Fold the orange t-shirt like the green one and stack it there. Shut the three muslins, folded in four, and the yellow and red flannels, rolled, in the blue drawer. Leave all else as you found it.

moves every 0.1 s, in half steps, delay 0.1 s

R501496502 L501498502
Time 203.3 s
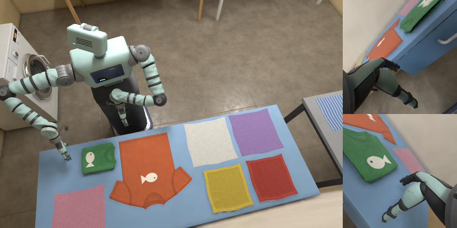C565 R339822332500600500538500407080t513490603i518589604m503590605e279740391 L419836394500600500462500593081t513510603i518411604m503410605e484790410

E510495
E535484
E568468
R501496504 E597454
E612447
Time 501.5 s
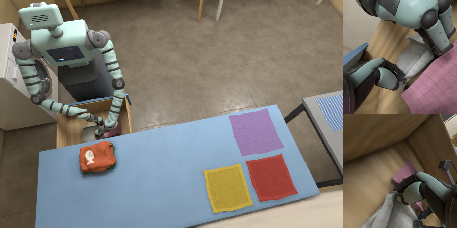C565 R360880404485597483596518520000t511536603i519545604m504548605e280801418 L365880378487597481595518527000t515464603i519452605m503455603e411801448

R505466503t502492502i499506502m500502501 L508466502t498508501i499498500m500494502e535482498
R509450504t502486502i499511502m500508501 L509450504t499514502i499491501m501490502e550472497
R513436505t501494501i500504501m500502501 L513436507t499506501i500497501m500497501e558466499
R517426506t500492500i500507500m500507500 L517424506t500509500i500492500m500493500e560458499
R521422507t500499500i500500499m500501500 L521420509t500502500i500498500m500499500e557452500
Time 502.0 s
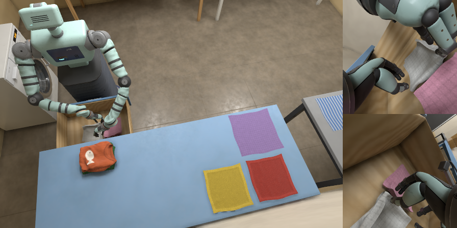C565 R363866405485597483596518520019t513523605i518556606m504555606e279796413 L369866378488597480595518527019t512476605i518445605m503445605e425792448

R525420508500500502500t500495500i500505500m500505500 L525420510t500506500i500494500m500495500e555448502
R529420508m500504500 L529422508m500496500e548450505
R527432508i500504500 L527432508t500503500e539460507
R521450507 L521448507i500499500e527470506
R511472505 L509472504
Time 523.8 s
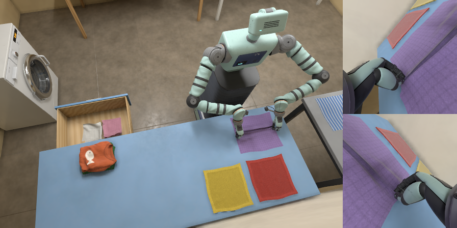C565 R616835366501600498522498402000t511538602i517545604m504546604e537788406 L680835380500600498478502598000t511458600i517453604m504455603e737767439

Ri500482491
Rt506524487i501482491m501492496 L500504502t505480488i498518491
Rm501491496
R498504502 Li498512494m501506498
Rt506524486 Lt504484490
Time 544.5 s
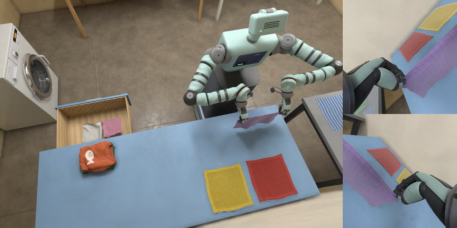C565 R610792375501600496522496403000t511539602i519542604m503546605e531764399 L674792390501600495478505597000t514464603i517452605m504452604e740742438

hold
hold
hold
hold
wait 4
R500504500 L500504500
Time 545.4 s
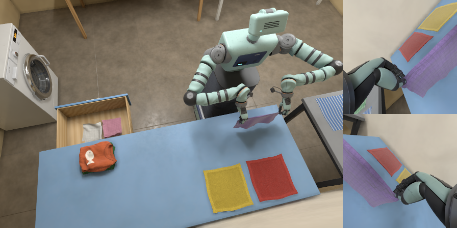C565 R610792375501600496522496403000t511539602i519542604m503546605e531765399 L674792390501600496478505597000t514464603i517452605m504452604e740742438

R500514498502500500500 L500514498502500500500
R501524496504500501500 L501524494504502501500
R502530490506500501500 L502532490506502501500
R503532486506500501500 L505532487506500501500
R504530482506500501500 L506530481506500501500
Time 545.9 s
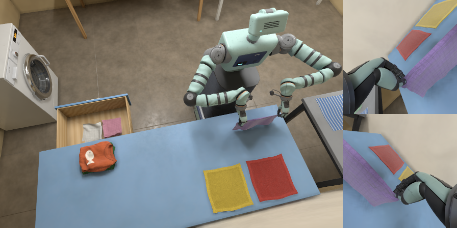C565 R611800373500600500522500402000t511539602i519542604m503546605e532769400 L675799387500600500478500598000t514464603i517452605m504452604e739747438

R505526478506500501500 L505526478506500501500
R505524475506500499500 L505524477506500501500
R505524475506500501500 L505524475505500503500
R505524475506500501500 L507524475505500503500
R505524475506500501500 L507524475506500501500
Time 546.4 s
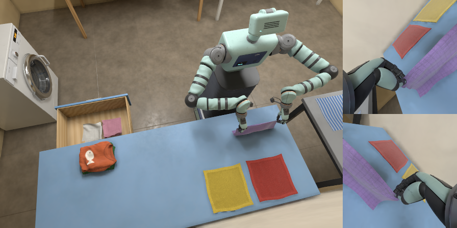C565 R612808366499600507522507403000t511539602i519542604m503546605e535774400 L676807380498600506478494597000t514464603i517452605m504452604e738752436

R505524475504500501500 L505524475506500501500
R505524475504500501500 L505524475506500501500
R505524475506500501500 L507524475504500501500
R505524475506500501500 L507524475504500501500
R505522475504500501500 L506524473504500501500
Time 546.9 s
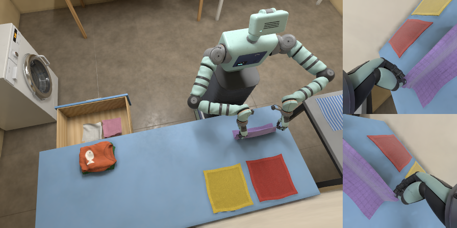C565 R614815358497599512522513403000t511539602i519542604m503546605e539777399 L678815373497599512478488597000t514464603i517452605m504452604e735757434

R505522475504500501500 L505524475504500501500
R505524475504500501500 L507524475506500501500
R505524475504500501500 L505524475506500501500
R505522475506500501500 L506522473504500501500
R505522475506500501500 L506522473504500501500
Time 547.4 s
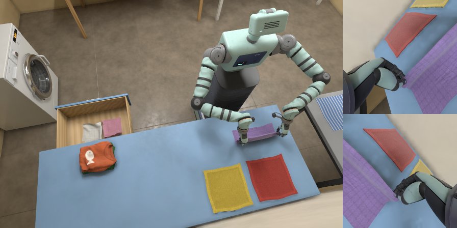C565 R616823351496598518521518404000t511539602i519542604m503546605e545779398 L680823365496598518479482596000t514464603i517452605m504452604e730761431

R506522473504500501500 L507522475504500501500
R506522473504500501500 L507522475506500501500
R506522473506500501500 L506524473506500501500
R506522473506500501500 L506522473506500501500
R505522475506500501500 L505520475506500501500
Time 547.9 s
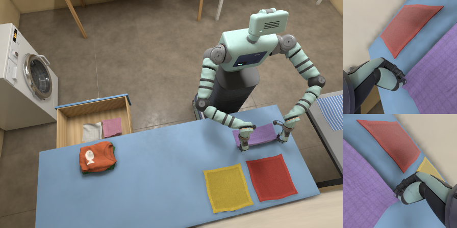C565 R617830343495597524521524405000t511539602i519542604m503546605e552780397 L682830357495597524479476595000t514464603i517452605m504452604e724765427

R504516480504500501500 L505516478504500501500
R503510486502500500500 L503510486502500500500
R502504492t504515492i498491495m500494497 L501504494t500494498i500505498m499500500
R500496498500500500500t502502499i499499499m500498499 L502498498t500503501i500501500m500498501
R500480498t502486503i499511502m500508501 L502482498500500500500t499514502i500491501m500491502
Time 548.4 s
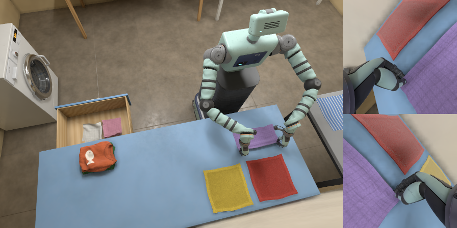C565 R618833339495596527521527406000t511540601i518543604m503547605e557780396 L682833353494596526479473594000t514464603i518452605m503451604e720767425

R501466494t502489503i499507501m501503500 L501466494t499510502i500496501m500497501
R501454496t503483503i499512501m501508500 L501452494t499513501i500491501m500493501
R500448500t501487501i500510500m500508500 L500446498t500508500i500494500m500495500
R500464502t500491500i500508500 L500464502
Ri500503500
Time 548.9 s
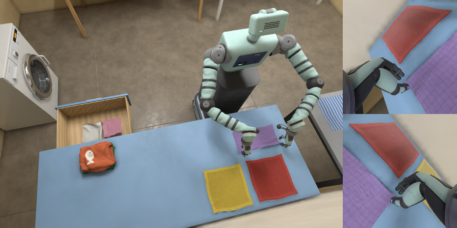C565 R618823338495596526521527406024t513521605i518558605m504557605e556776394 L683823352494596526479473594024t513479604i518442606m504442605e721762425

R500494502t500499500
hold
R499496504500498502500 L497496503
R502494511498494502500 L495494503498506500500
R502492519496486499500i500501500m500501500 L491492502496514499500t500501500
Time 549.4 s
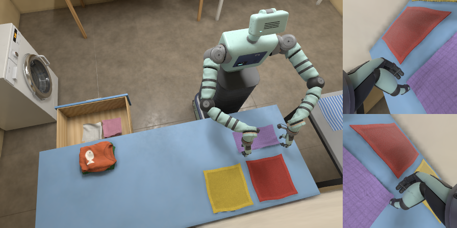C565 R619822338493596526523526406026t513520605i518558605m503559605e556776394 L683823352495596526481473594026t513480604i518441605m504441605e721762425

R504490529494478499500 L485490501494522499500
R507490536494472501500t500499500 L482488500493528496500i500499500m500499500
R508488539492468500500i500501500 L480488500493530496500
R510490539492468498500m500501500 L480490500492530498500t500501500
R510492537494470499500 L480492500492532498500m500499500
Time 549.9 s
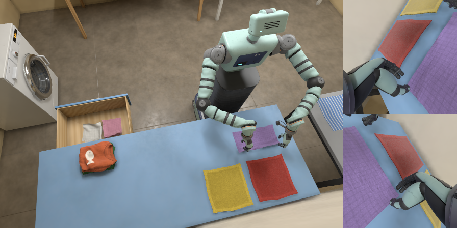C565 R620821347488598516547520414028t513519605i518560605m503560605e549778396 L678821351503598520505480598028t513481604i518440605m504440605e722763425

R510492537494470499500t500499500i500501500 L480492498492532498500i500499500
R512492537494468499500 L480492498494530501500
R513492534494468499500 L478492499494530501500
R514494532495468497500 L477494501492532498500
R516496532497468497500 L477496501494532499500
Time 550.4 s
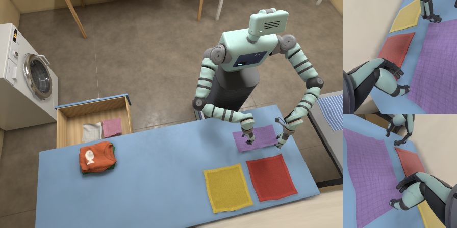C565 R624819356486599506571514431029t513518605i518561605m503560605e545779398 L672819350509599512534486593029t513481604i518440605m504440605e721764425

R518498530497468497500 L476496499494532501500
R518498529497470497500 L476498499494532501500
R519498527497470497500 L478500499494530501500
R521500527497468497500 L476500499493530503500
R521502525497468497500 L475502501496532501500
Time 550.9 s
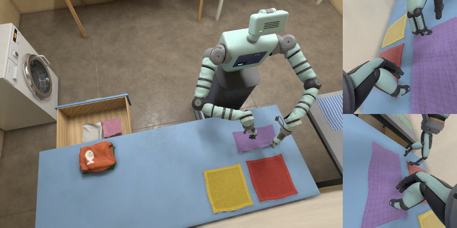C565 R629820363488599499589510455029t513518605i518561605m503560605e545781399 L666820348511599503561491579029t513481604i518439605m504440605e719767424

R521504525497470495500 L477504501496532501500
R522506523497470495500 L475504501493532503500
R522506521497468495500 L475504501493532503500
R524506522497468495500 L478506499496532501500
R526508522497470495500 L475508501496532501500
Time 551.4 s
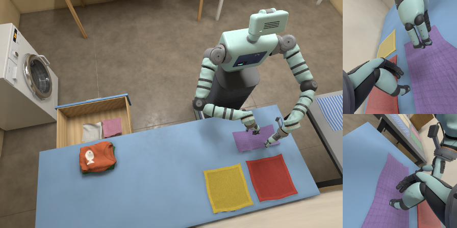C565 R636822368493599492598505483029t513518605i518561605m503560605e548784400 L659822348509599495582495557029t513481604i518439605m504440605e714770423

R524510520499470496500 L475510501495532503500
R524510520499468496500 L475510501495532503500
R527510518499468496500 L475510501495532503500
R527510516499470496500 L477510501495530503500
R522508511498476498500 L482508500498524502500
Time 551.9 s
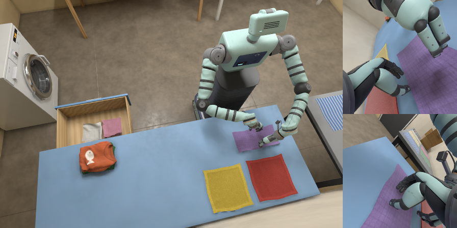C565 R643826373500600490599501513029t513518605i518561605m503560605e553786400 L652826347504599489595500530029t513481604i518439605m504440605e706774421

R516506510498484498500 L485506501498518500500
R507502506500492498500 L493502503498510500500
hold
hold
hold
hold
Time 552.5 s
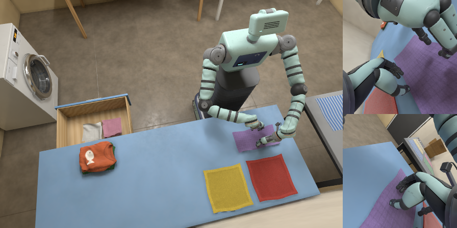C565 R645827374502600490598500520029t513518605i518561605m503560605e556787400 L650827347503599488598500522029t513481604i518439605m504440605e702775420

hold
L501494504
hold
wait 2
R502504502498500500500 L499504504
R502512502 L499514504
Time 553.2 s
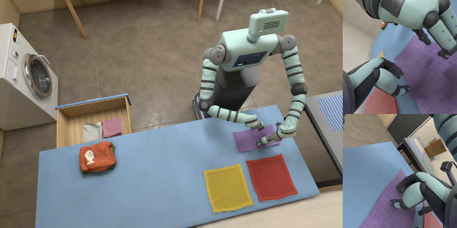C565 R646828374502599490598500520029t513518605i518561605m503560605e556787400 L650827347503599488598500522029t512481604i518439605m504440605e702775421

R500520502 L500522502
R498526502 L500526502
R500524502 L499522504
R500516502 L499514504
R500506502 L502506502
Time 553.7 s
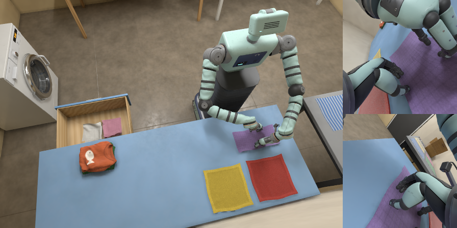C565 R645834373502599490598500520029t513518605i518561605m503560605e556791402 L650834347503599488598500522029t512481604i518439605m504440605e700778421

hold
hold
hold
R500500502 L500500502500500500500
L500502502
R500502502
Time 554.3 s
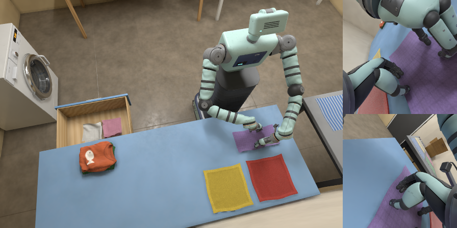C565 R645834374502599490598500520029t513518605i517560605m503560605e556791402 L650834347502599488598500522029t512481604i518440605m504440605e699778421

Ri501500500 L502502502
hold
L502504502
R500504500
hold
R500502502i500501501 L502502502
hold
Rt500502500 L502504502t500498500i500501500m500501500
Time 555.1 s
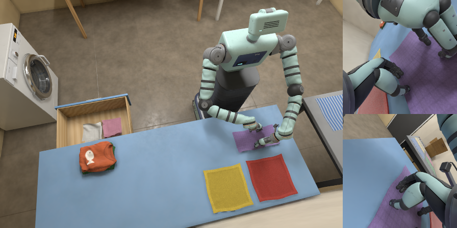C565 R646834374502599490598500520029t513518605i518560605m503560605e557791402 L650834347502599488598501522029t512481604i518440605m504440605e699778421

Rt501509498i500496499m500497499 Lt501491499i500506499m500503499
R500504500t501515497i500492498m500495499 Lt501485497i500510498m500505499
Rt502518495i500489497m500493498 Lt502483495i500511497m500506498
L502502502t501487496i500510498m500506499
Rt501509497i500493498m500496499 Lt501492498m500505499
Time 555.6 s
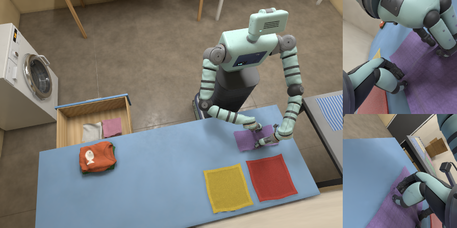C565 R646835374502599490598500520006t514534601i518551603m503554603e557791402 L650835347502599488598500522005t514465601i517450603m504446604e699779421

Rm500497500
R498500502t500503500i500497500 L502500502t500498500m500502500
R498502502t500501501i500499501 L502502502t500501501i500501500
Rt499498501i500500501 Lt499504502i500500501m500500501
Rt499496502i500501501m500499501 Lt499505502i500499501
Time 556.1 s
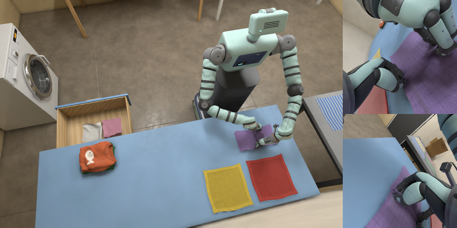C565 R645835374502599490598500520002t514536601i518549603m503552604e557791402 L650835347502599488598500522002t514465601i518451603m504449604e699778421

R500504500t499495502i500502501 Lt499505502i500498501
Lt500504501i500498501
Rt500494502i500503502m500500501 L502504502t500505502i500497502m500499501
Rt500494502i500506502m500501500 Li500495502m500498501
Rt500501500i500501501m500499500 Lt500498500i500498501m500501500
Rt501509497i500497499m500496498 L502504502t501490497i500503499m500504499
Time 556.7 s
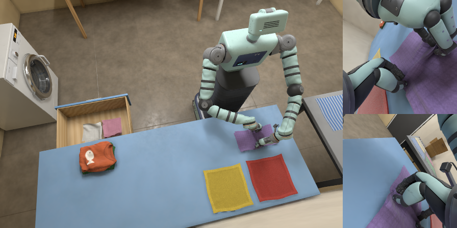C565 R646835374502599490598500520006t513531603i517548604m503552605e557791402 L650835347502599488598500522006t513468603i517452604m504448605e699778421

Rt502514495i500494498m500494498 Lt502486495i500506498m500506498
L502502502
L502502502i500506498
Ri500495498 Lt501490496m500503499
Rt501510496i500494498
hold
Rm501497499 Li499507498m500503499
R498506502t501510496
hold
Lt501489496
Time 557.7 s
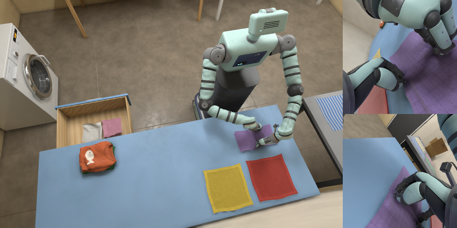C565 R646835374503599490598500520000t514536602i518547603m504548604e557791402 L650835347502599488598500522000t513464602i517452604m503452604e699778421

Lm500503499
hold
R498500502 L502496502i500508497m500504498
R498490502 L501488504t502488495
R499476504 L501474504
R501460506 L501458506
R500452508i499493498 L502450509
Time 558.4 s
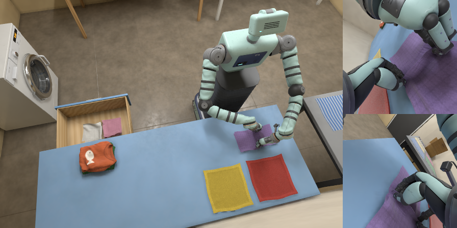C565 R645832374502599490598500520000t514536602i518548604m504548604e556789401 L651831347503599488598500522000t513463603i517452604m503453604e702777421

R500450508 L502450509
R501456504t501511496 L500456508
R500466502m500497499 L501466504
R499480504 L501480504
R500490502i500492497m500496499 L501490504
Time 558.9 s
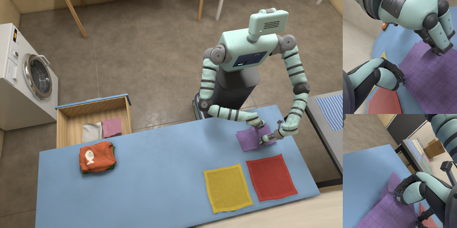C565 R645821375502599489598500520000t513536603i518548604m504548604e555784398 L651820348503599488598500522000t513463603i517452604m503453604e706773421

R500496502t501512495
hold
Ri499492497
hold
R500502502 L500502502
R500508502 L500508502
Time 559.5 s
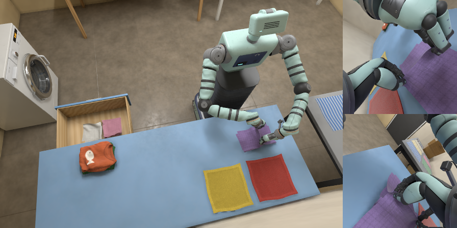C565 R645821375502599490598500520000t513536603i518548604m504547604e555784398 L651820348503599488598500522000t513463603i517452604m503453604e706773421

R500518502 L500516502
R498526500 L500526502500500498500
R497530497 L500530502
R497532497 L500530500
R497528497t501510496i499493498 L500526500
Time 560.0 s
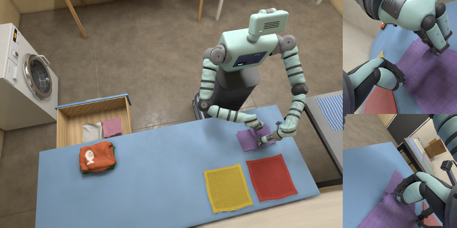C565 R645829374502599490598500520000t513536603i518548604m504547604e555788400 L651828348503599489598499522000t513463603i517452604m503453604e703776421

R497518497t500502499i499498499m500501500 L500520502
R497510497t499492502i500505501m500506501 L502510502
Rt499483502i500512501m499513501
Rt500480502i501514501m499513501
Rt500487500i500509500m500509500
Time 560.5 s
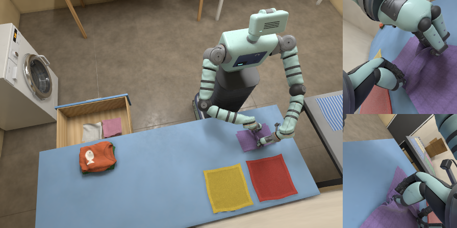C565 R644832373502599490598500520021t512523605i518557605m503557605e555789401 L651831348503599488598499522000t513463603i517452604m503453604e702778421

Rm500503500
Rt500499500 L500498502
hold
hold
Rt500495500i500505500m500506500
Rt500493500i500507500m500507500
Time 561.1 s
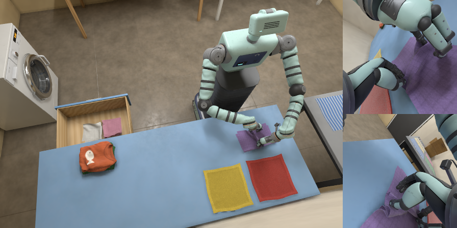C565 R644832373502599490598500520030t513518605i518561605m503561605e555789401 L651831347503599488598499522000t513463603i517452604m503453604e701778421

Rt500494500
hold
hold
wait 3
R500494502i500499500 Lt501490496i500508498m501503499
Lt500498499i500503499m501500500
